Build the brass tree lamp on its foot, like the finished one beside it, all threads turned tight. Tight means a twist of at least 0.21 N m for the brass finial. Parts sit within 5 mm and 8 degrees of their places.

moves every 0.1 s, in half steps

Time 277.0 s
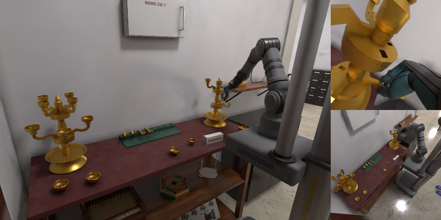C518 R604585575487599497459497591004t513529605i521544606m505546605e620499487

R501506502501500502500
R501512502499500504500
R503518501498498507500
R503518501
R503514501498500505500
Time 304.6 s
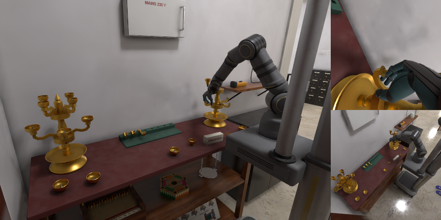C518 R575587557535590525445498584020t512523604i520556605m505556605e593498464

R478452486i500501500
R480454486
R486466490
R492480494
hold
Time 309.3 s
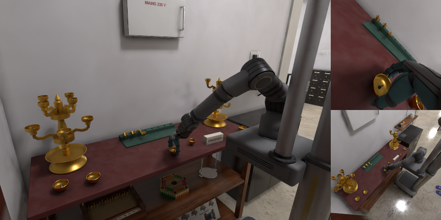C518 R514621462500600500457500590050t513507605i520570605m505569605e580520417

Rt500504500i500495500m500495500
Rt500499500i500499500m501500500
Rt500505500i500498500m500498500
Rt501511499i499496499m500496499
R501498502t501515498i499494499m500494498
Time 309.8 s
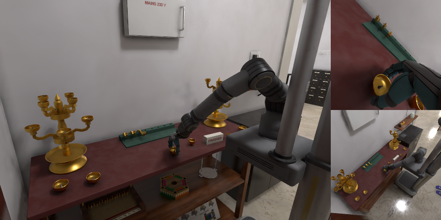C518 R514621462500600500457500590046t513508605i520567605m505567605e580520417

R501488502
R501478502t500514498i499492499m500492498
R501470502
R501472502
R501480502m500492499
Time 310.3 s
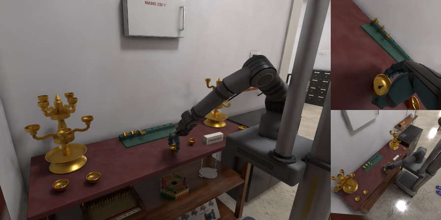C518 R514617462499600500457500590045t513510604i520567605m505567605e582517417

hold
hold
hold
R501474502
R501444502
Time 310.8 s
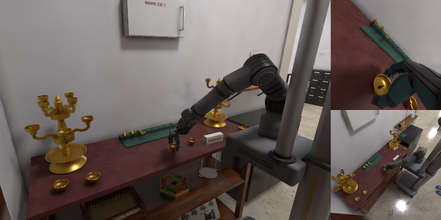C518 R514615462500600500457500590045t513509604i520567605m505567605e582516418

R501404502
R501376502
R501356502
R501350504499500498500
R510354518498502494500
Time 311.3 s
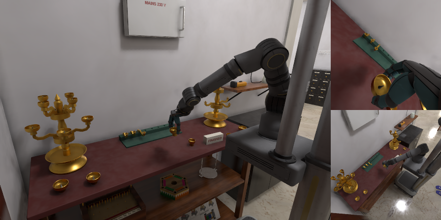C518 R514590462499600500457500590045t512509604i520567605m505567605e593502424

R519362538494504489500
R536378566490506484500
R550394589486506479500
R563408603483506481500
R569414607481504483500
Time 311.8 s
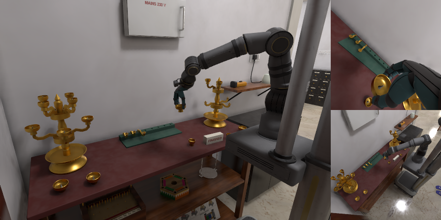C518 R521565475510599492461511591045t512509604i520567605m505567605e603492438

R574420610481502488500
R577426613482500491500
R581434616483500495500
R581438616485500499500
R581444618488498502500
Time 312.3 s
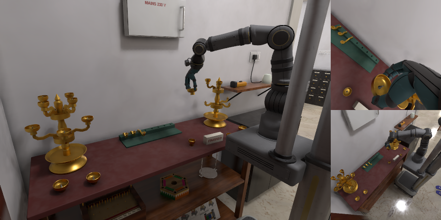C518 R538549498516597479463525589045t512509604i520567605m505567605e613488451

R584450619491498505500
R586456620492496507500
R589462622494496508500
R591466621497496510500e484504508
R591470621499496509500t502514498e467506509
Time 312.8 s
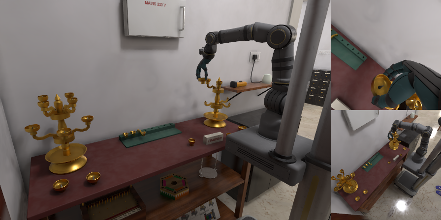C518 R556540523511596474459528587045t512509604i520567605m505567605e616488455

R592474618503494509500e459510516
R595478620506494511500
R598482616508494510500
R600482616510494511500
R603486613512494511500
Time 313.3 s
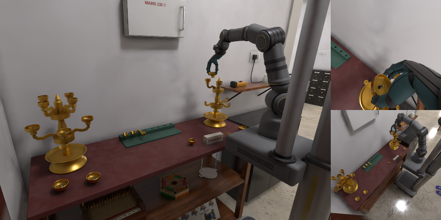C518 R576535548505597477454522586045t514509604i520567605m505567605e608491462

R608488609514496510500
R613490605518496509500t500515499i500493500
R616490602520496508500
R618492597523496507500
R618502588527496503500e523522560
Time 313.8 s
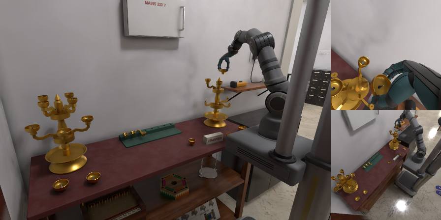C518 R599533570499599490450509586045t513510605i521567606m505567605e608496477

R598540568522496501500e518518545
R571582545e507516532
R538620523506500500500e498512520
R516638509
R505640502
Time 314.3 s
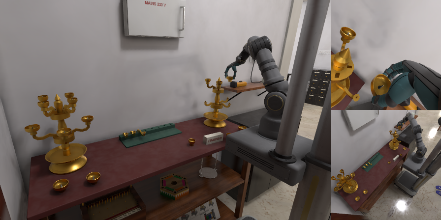C518 R613550580498600499448500586045t513510605i521567606m505567605e610499484

R500632500
R500604500
R502574499
R502540499
hold
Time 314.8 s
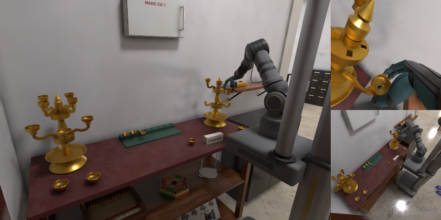C518 R613571580498600500448500586045t513509605i521567606m505567605e609502488

R500504500
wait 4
R499498498
hold
R499498498
hold
hold
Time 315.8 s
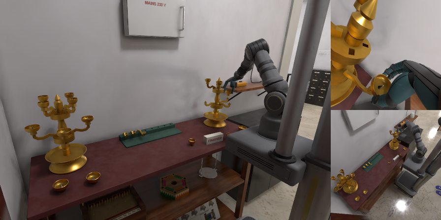C518 R613572580499600500448500586045t513509605i521567606m505567605e609502488

R499504503499498503500
R499510503498496505500
R499516503
R501520502
R500520500
